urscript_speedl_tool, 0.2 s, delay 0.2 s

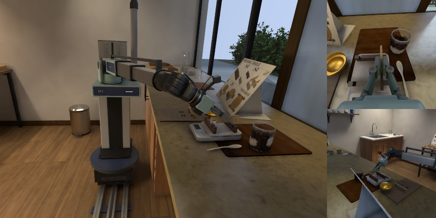R 244 258 659, 86 51 9, 11 -1 -99, 5. Base. Camera 352, 2 34 94, 100 -5 0

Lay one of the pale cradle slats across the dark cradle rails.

speedl(in_tool([-0.001, 0.002, 0.008, 0.00, 0.00, 0.00]), a=5)
rq_move(255)
set_base([0.000, 0.000, 0.00])
